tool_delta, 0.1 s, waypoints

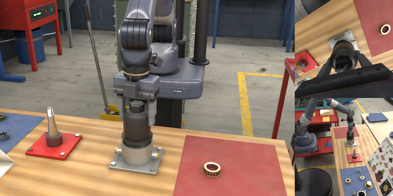R -29 406 733, -1 100 -1, 93 0 -37, 73. Base. Camera 540, 0 43 90, 100 0 0

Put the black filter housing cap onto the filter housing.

R500500506499501501490 B500501499
